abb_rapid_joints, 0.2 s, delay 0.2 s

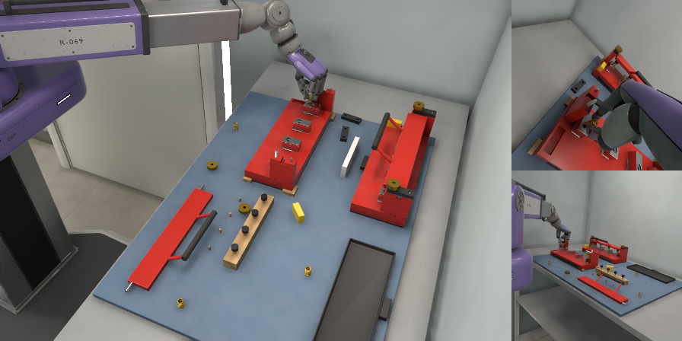R joints -50 84 191 -32 -63 54, 592 517 94, 0 -8 -100, 100 7 0, 0, tips 15 39 122, 16 62 122, 6 33 76, -8 29 69, -17 31 61. Torso joints 668. Base. Camera 941 -473 820, -33 64 -69, 89 46 0
MoveAbsJ [-49.8,83.9,191.0,-32.2,-63.0,54.0], vmax, fine, tool0;
g_MoveTo 0.0;
Set_thumb [15.4,39.3,121.5];
Set_index [15.8,61.9,122.2];
Set_middle [6.3,33.5,76.0];
Set_ring [-7.8,28.7,68.7];
Set_little [-17.0,30.7,61.1];
Set_torso [668.1];
Set_base [0.0,0.0,0.0];

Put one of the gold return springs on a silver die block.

MoveAbsJ [-48.2,82.9,171.4,-28.4,-56.2,55.7], vmax, fine, tool0;
g_MoveTo 0.4;
Set_thumb [16.1,45.2,119.0];
Set_index [17.1,56.6,121.0];
Set_middle [6.3,33.4,75.8];
Set_ring [-8.0,28.8,67.7];
Set_little [-16.4,30.8,61.5];
